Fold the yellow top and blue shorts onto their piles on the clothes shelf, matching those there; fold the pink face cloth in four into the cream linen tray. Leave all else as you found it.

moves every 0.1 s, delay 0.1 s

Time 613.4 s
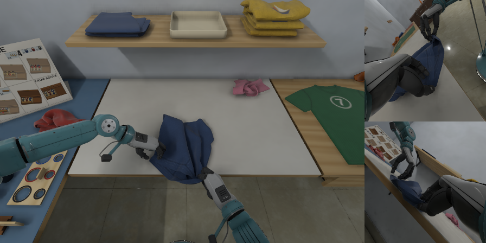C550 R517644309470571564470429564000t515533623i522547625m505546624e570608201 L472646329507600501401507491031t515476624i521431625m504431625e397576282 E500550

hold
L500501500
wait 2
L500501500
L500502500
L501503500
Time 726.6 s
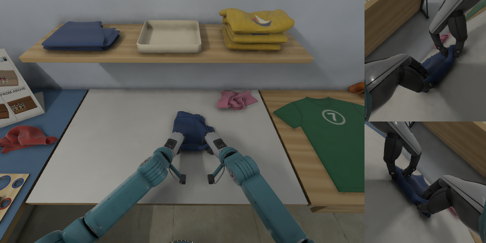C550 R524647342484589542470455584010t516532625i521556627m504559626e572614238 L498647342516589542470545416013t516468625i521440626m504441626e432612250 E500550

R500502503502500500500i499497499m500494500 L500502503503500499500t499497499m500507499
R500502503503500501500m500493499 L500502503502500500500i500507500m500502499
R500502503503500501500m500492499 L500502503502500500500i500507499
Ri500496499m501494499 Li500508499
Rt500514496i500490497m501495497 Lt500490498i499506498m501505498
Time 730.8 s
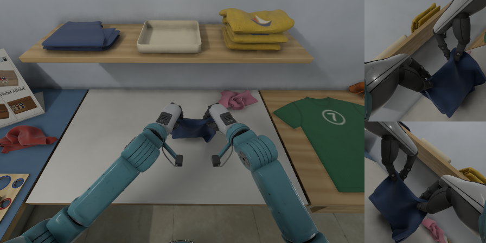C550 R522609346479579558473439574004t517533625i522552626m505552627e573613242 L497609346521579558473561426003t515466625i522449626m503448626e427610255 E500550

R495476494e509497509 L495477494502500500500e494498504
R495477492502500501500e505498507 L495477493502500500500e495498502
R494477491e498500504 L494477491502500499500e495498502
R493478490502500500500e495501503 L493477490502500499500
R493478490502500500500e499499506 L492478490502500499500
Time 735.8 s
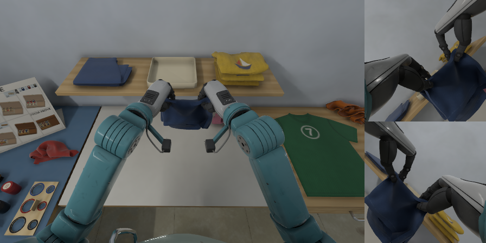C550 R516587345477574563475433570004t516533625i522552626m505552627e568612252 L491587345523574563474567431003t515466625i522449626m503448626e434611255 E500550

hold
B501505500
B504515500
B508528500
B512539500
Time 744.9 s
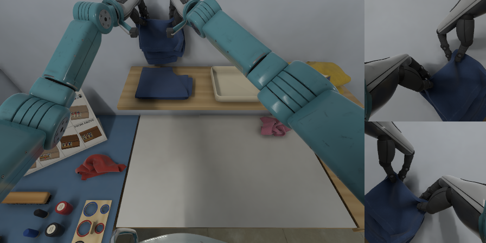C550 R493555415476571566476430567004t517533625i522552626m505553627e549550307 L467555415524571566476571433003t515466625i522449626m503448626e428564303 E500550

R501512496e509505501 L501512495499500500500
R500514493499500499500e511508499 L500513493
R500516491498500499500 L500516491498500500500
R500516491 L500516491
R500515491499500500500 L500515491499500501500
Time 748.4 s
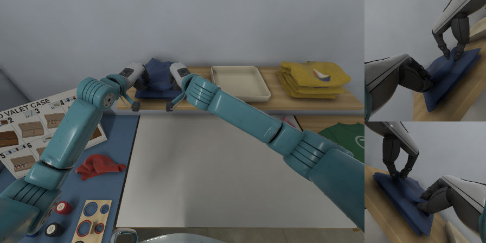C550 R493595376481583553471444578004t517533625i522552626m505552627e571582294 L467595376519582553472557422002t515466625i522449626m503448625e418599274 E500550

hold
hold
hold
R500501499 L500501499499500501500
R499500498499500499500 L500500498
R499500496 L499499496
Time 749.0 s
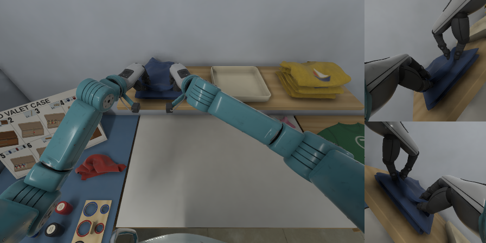C550 R493596375481583553471444578004t517533625i522552626m505552627e572583294 L467595375519583553472556422002t515466625i522449626m503448625e418599274 E500550

R498499495 L499500495499501501500
R499500495499500500500 L499500495
R499500495 L500500495
R500500495 L500500495
R499500494 L499500494
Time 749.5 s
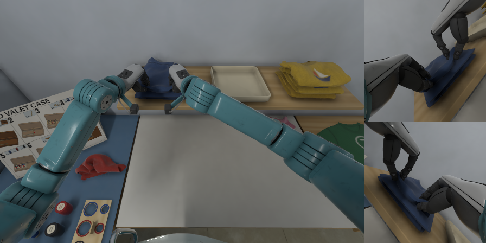C550 R492595373481583552471445578004t517533625i522552626m505552627e572583293 L467595373519583552471555422002t515466625i522449626m503449625e416599273 E500550

R499501495 L499500495
R500501496 L500501496
hold
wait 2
R499499499t501527490i497483493m499491495 L500499499t502473489i497516493m501507496
Rt500512495i499501499m499504498 Lt501489495i498500498m501495499
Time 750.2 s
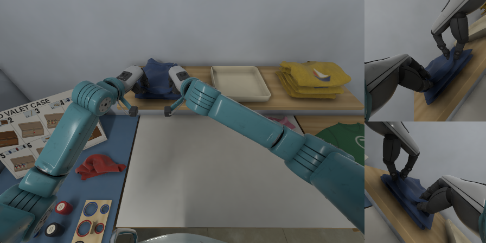C550 R492595371481583552471445578004t517533625i522552626m505552627e572584293 L467595371519583552471555422002t515466625i522449626m503449625e416600271 E500550

R500498499t499493499i499516500m499516500 L500498499t500508499i499484501m501483500
Rt499486499i500521500m501520500 L499498499t500515499i500480500m501481500
R500497500t499483500i500521498m501517499 L499497499t500518500i500479498m501481500
R500497500t500490500i500512498m500509499 L500497500500499499500t500511500i500489499m500491500
R500497499t500497500i500504499 L500497500t500503500i500497499m500497500
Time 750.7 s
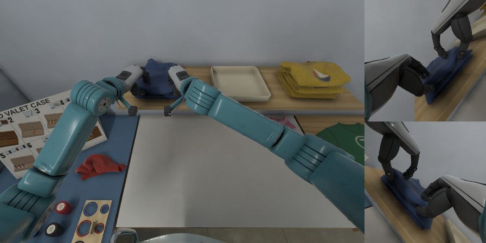C550 R492595370481584552471445578034t515522624i521571626m504571626e572583293 L467594370519583552471555422034t515478624i521429626m504428625e415600272 E500550

R500498499501500501500 L500498499i500501500
R500498499t500501500 L500498499i500501500
R500498499
Ri500499500 L500498499501500500500
R499498500 L500498499
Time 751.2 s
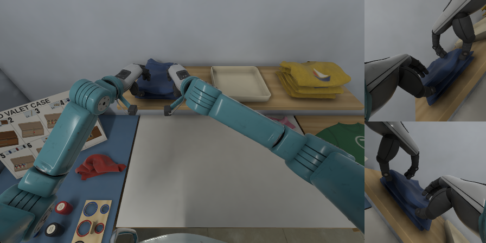C550 R492593370481583552472444578041t515519624i521575625m504575625e573584293 L467593370519583552472555422041t515481624i521426625m504425625e416600272 E500550

hold
hold
hold
R501499497 L499499498
R502498494 L498498495
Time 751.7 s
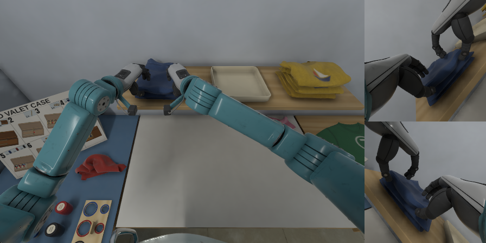C550 R492593370481583552472444578040t515519624i521574625m504575625e572583293 L467593370519583553472556422041t515481624i521426625m504425625e416600271 E500550

R504497491 L498497491
R505496488500499499500 L497496488
R506494486 L495494486
R507493485500500500500 L493492486
R508491486 L492491486
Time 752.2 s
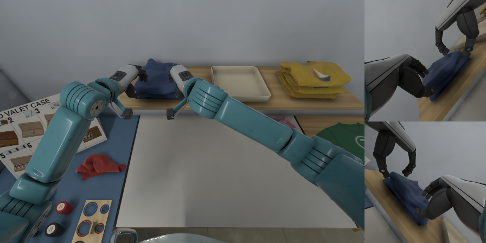C550 R494591365481583552471444578040t515519624i521574625m504575625e576584292 L465591365519583553472556422041t515481624i521426625m504425625e413600269 E500550

R510491487 L491491486
R510490488 L490489488
R510489489501500500500 L490489490
R510488491 L490489490501500500500
R511488492501500500500 L489488491
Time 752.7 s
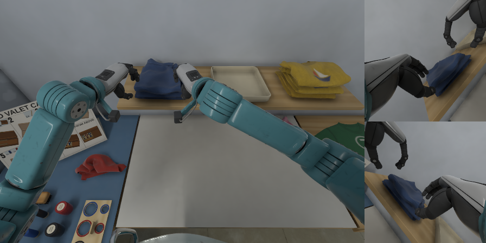C550 R499585357480582553471443577040t515519624i521574625m504575625e581584290 L460585358519583553472556422041t515481624i521426625m504425625e408600266 E500550

R512487492 L489487492501501499500
R512487493501500501500 L488486493
R511487495 L489488494501500500500
R510489496501500500500 L490489496
R508491497 L492491498
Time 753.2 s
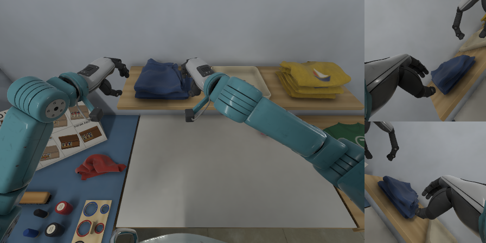C550 R505579354480581554472442576040t515519624i521574625m504575625e587583289 L454579354520581555472558423041t515481624i521426625m504425625e402597264 E500550

R505494498 L494493499501500499500
R503497500 L497496499
R501499500 L499499499500500500500
L500500500
hold
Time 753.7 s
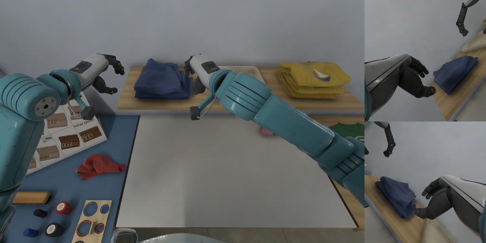C550 R508576353480581555471441576040t515519624i521574625m504575625e589581289 L452576353520581555473559424041t515481624i521426625m504425625e400596263 E500550

hold
Lt504498501i500496501
Lt529484498i501480500m500487503
Lt548463485i503458492m500462501
Lt546444468i505442475m500441490
Lt519437457i504458477m500443479
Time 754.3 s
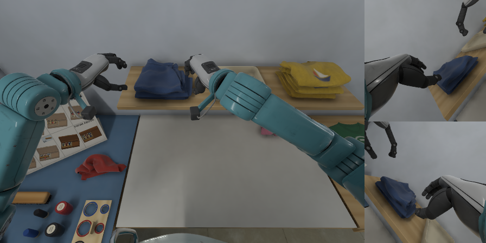C550 R507576353480581555471441576040t515519624i521574625m504575625e589581289 L452576353520581555473559424047t555457618i523393622m504398628e400596264 E500550

Lt491448461i502479484m500467482
Lt483471479i501492492m500487490
Lt492491494i501494494m500491491
Lt495498500
Rt504502501i500504501
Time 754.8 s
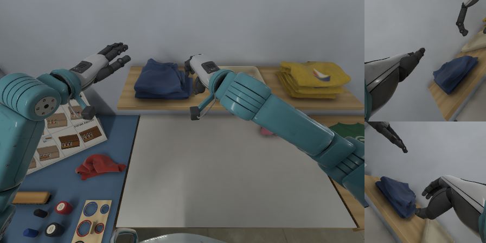C550 R507576353480581555471441576040t515519624i521574625m504575625e589581289 L452576353520581555473559424029t559398575i527358598m504349605e400596264 E500550

Rt529516498i501521500m500513503 Lt496498500
Rt549537485i503543492m500538501 Lt498499499
Rt546556468i505558475m500559490 Lt499499499
Rt519563457i504544475m501557479
Rt491552462m501533482
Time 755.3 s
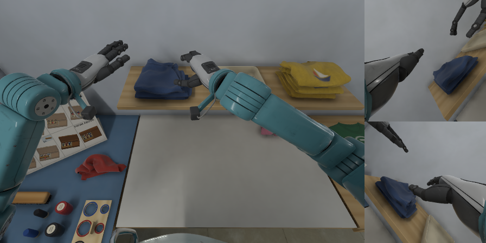C550 R507576353480581555471441576048t570564603i525628611m504625623e589581289 L452576353520581555473559424029t555396574i527357597m504347602e400596264 E500550

Rt483529479i501509491
Rt491508495m500509491
Rt495503500
L501501502
L503502505500499500500
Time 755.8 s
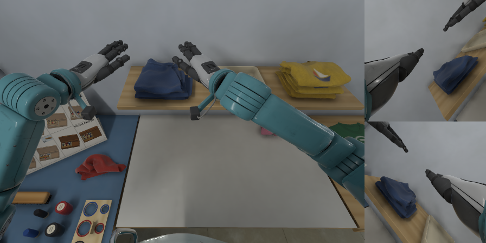C550 R507576353480581555471441576030t558603575i526643597m504653603e589581289 L452576353520581555473559424029t555396574i527357597m504347602e400596264 E500550

R501500500 L506504508499499500500
R502500500t501500500 L508506511499498500500
R503500500t500499500 L510508514499497501500
R503500500t501500500 L512509517498497501500
R503500500t498501500 L513511518498497500500
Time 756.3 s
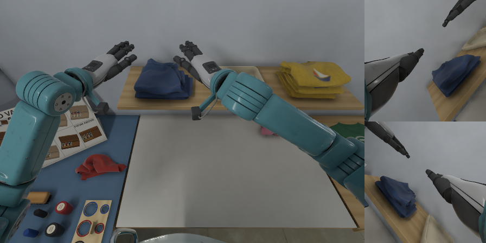C550 R508576353480581555471441576030t558603574i526643597m504653602e589581288 L455578358518582555474557422029t555396574i527357597m504347602e405597267 E500550

R503500500 L512513519498496500500
R503500500t499500500 L512514519498496501500
R504500500 L512514519498496501500
R504500501t499500500 L511515519498497501500
R504499501t499500500 L510515519499497501500
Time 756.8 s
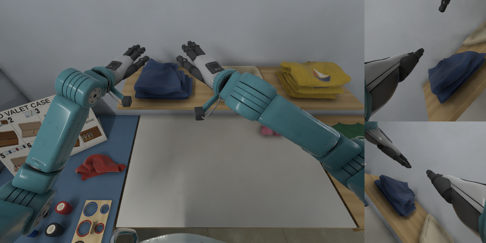C550 R510576353480581555471441576030t556604574i526643597m504653602e591581288 L462586369513585552480553418029t555396574i527357597m504347602e415598273 E500550

R504499500t500501500 L509516518499496500500
R504500500e506497499 L509516517498496500500
R504501500 L509516517498497501500
R504500500 L508517517499497501500
R504500500 L506518517
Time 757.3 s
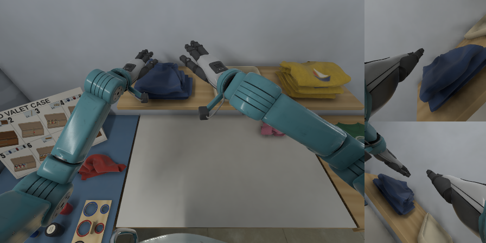C550 R512576353480581555471441576029t556604574i526643597m504653602e593580287 L467595378509587549484550415029t555396574i527357597m504347602e423598278 E500550

R505500500 L505518515500499500500
R505500500 L504518513e503497505
R504500500 L504516511e497494506
R503500500 L502513509e495494505
R502500500 L501510507
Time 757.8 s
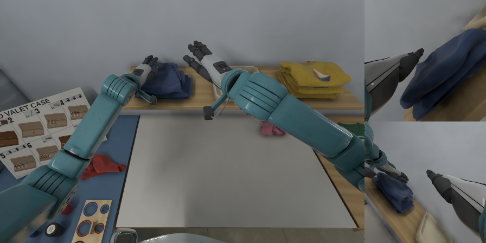C550 R514576353480581555472441576029t556604574i526643597m504653602e595580286 L469604385508587549485550415029t555396574i527357597m504347602e427596281 E500550

L501507504
hold
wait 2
L500501500
L500502500
L500503500
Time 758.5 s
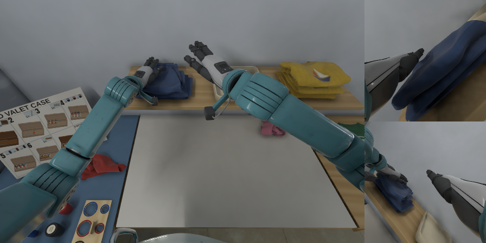C550 R515576353480581555471441576029t556604574i526643597m504653602e596580286 L470606387508587549485550415029t555396574i527357597m504347602e427596281 E500550

L500503500
L500503500
L500503500
L500504500
hold
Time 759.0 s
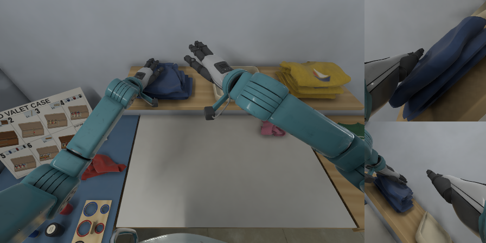C550 R515576353480581555471441576029t556604574i526643597m504653602e596580286 L469607387508587549485550415029t555396574i527357597m504347602e427596281 E500550

L500502500
L500503500
L500504500
L500504500
L500504500
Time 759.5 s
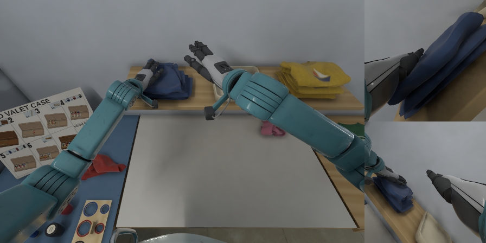C550 R515576353480581555471441576029t556604574i526643597m504653602e596580286 L469609387508587549485550415029t555396574i527357597m504347602e427597281 E500550

L500504501
hold
L500501500
L500502500
L500503500
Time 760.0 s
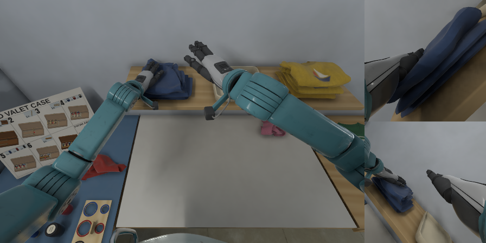C550 R515576353480581555471441576029t556604574i526643597m504653602e596580286 L470611387508587549485550415029t555396574i527357597m504347602e427597280 E500550

L500503500
L500503500
L500503500
L500504500
L500504500
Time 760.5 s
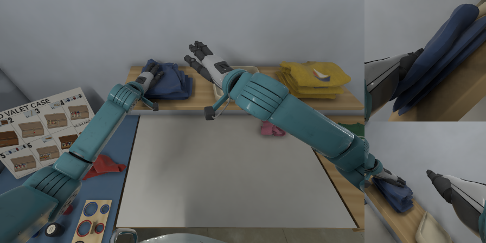C550 R515576353480581555471441576029t556604574i526643597m504653602e596580286 L470612387508587549485550415029t555396574i527357597m504347602e428597280 E500550

L500504501
L500504501
L500504500
L500504500
hold
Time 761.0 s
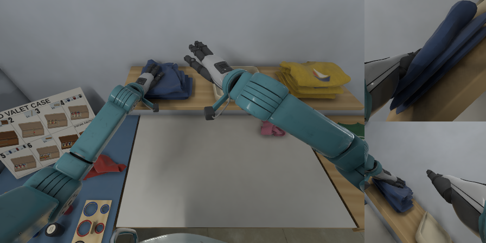C550 R515576354480581555471441576029t556604574i526643597m504653602e596580286 L470613387509587549485550415029t555396574i527357597m504347602e428597280 E500550

hold
Lt501501501
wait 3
R500500502 L500499501t501500500
R499501503 L500493500
R498502505 L500487500
R497503507 L499481501
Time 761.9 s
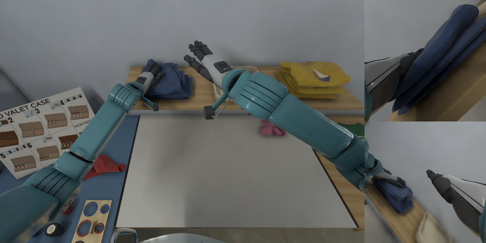C550 R515576354480581555471441576029t556604574i526643597m504653602e596580286 L470612387509587549485550415030t556397575i527357597m504347602e428597280 E500550

R496505509 L500477501
R495507511 L499476500
R492509514499501500500 L497478498
R489510517498503500500 L494480495
R487512520497503499500 L488483491
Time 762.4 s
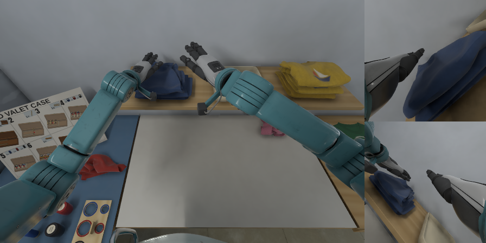C550 R512579359480581555472442576029t556604574i526643597m504653602e592581287 L469601387508587549485550415030t556396575i527357597m504347602e426595283 E500550

R485515522497503499500 L482484487
R483517523497503499500 L478486483
R482518523498504499500 L475487481
R482519522498504499500e474499509 L475488479
R482519520497503500500 L477489478
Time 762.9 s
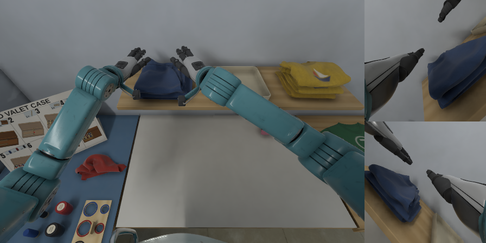C550 R503588372485585551476447581029t556604574i526643597m504653602e579582292 L458592379508586550485550415030t556396575i527357597m504347602e417595279 E500550

R483518518498502500500 L481491478
R484517515499502500500 L484491478
R485518513 L487492476
R486518512 L488492475
R487517510 L489493474
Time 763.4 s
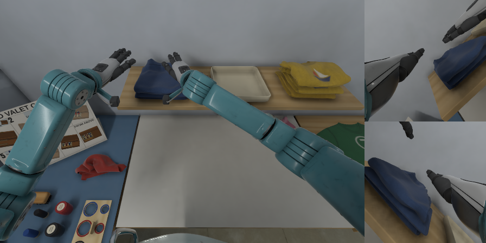C550 R495598380487587549479450584029t556604574i526643597m504653602e567581295 L449587366508586550485550415030t556396575i527357597m504347602e407595271 E500550

R488515509 L491494475
R489513507500500500500 L493495477
R491511505 L495496480
R493509504 L496498484
R496507503 L497499488e491498493
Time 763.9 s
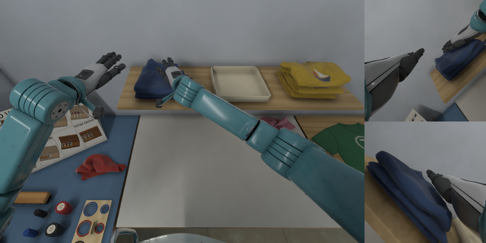C550 R489605384487587548479450584029t556604574i526643597m504653602e559582295 L445585354508586550485550415030t556396575i527357597m504347602e400596263 E500550

R498503502
R499501500 L500500498
R500500500
L500500500
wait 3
L499500501
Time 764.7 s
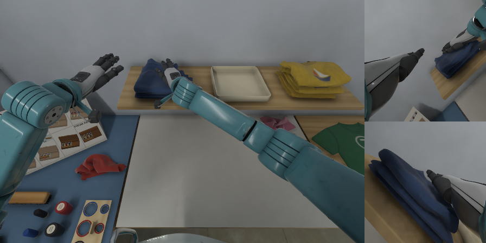C550 R488606385487586549479450584029t556604574i526643597m504653602e557582295 L445584352508587549485550415030t556396575i527357597m504347602e397595261 E500550

hold
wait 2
R500501500
R500503500
R500505500
R500505500
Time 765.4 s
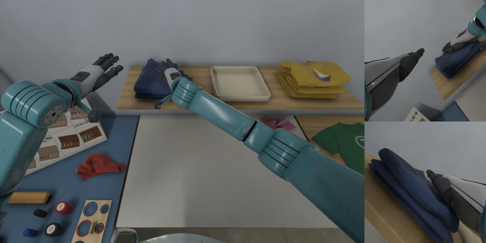C550 R488607385487586549479450584029t556604574i526643597m504653602e557582295 L444584352508587549485550415030t556396575i527357597m504347602e397595261 E500550

R499504500
R499503500
R500503500
R500504500
R500504500
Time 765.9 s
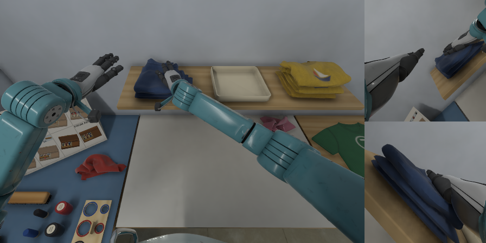C550 R488609385487587549479450584029t556604574i526643597m504653602e556583295 L444584352508587549485550415030t556396575i527357597m504347602e397595261 E500550

R500504500
R500504500
R500505500
R500505500
R500505501
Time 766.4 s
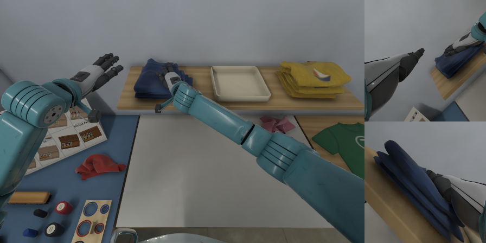C550 R488611385487586549479450584029t556604574i526643597m504653602e556584294 L444584352508587549485550415030t556396575i527357597m504347602e397595261 E500550

R500504501
R500504500
R500504500t500500501
R500504501
R500505501
